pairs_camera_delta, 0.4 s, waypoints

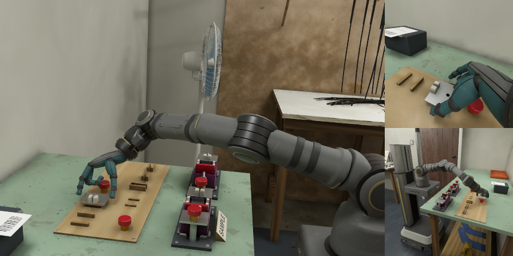R -234 156 974, -11 95 -31, -99 -9 9, 47, tips 13 -1 104, 13 80 105, 5 37 62. Base. Camera 485, 6 -95 -30

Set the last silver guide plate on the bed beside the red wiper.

position x=-2 y=+12 z=-4 rotation rx=+0.0 ry=+0.0 rz=-0.1 thumb thumb_x=+0 thumb_y=+0 thumb_z=+0 index index_x=+0 index_y=+0 index_z=+0 middle middle_x=+0 middle_y=+0 middle_z=-1 | base forward=+0 left=+0 turn_left=+0.0
